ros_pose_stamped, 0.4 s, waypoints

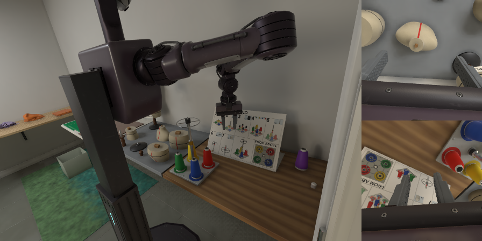R 378 -263 279, 8 6 -99, -58 81 1, 38. L 446 423 292, 0 0 -100, 0 100 0, 110. Base. Camera -304 -656 645, 64 67 -37, 68 -72 -14
right_pose: {position: {x: 0.3780, y: -0.2631, z: 0.2789}, orientation: {x: -0.305, y: 0.951, z: 0.019, w: 0.048}}
right_gripper: {position: 0.0377}
left_pose: {position: {x: 0.4459, y: 0.4225, z: 0.2916}, orientation: {x: 0.000, y: -1.000, z: 0.000, w: 0.001}}
left_gripper: {position: 0.1100}
base: {forward: 0.0000, left: 0.0000, turn_left: 0.000}

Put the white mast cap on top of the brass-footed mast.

right_pose: {position: {x: 0.4101, y: -0.3537, z: 0.2069}, orientation: {x: -0.041, y: 0.995, z: 0.006, w: 0.089}}
left_pose: {position: {x: 0.4462, y: 0.4218, z: 0.2921}, orientation: {x: 0.000, y: -1.000, z: 0.000, w: 0.001}}
base: {forward: 0.0001, left: 0.0001, turn_left: 0.000}
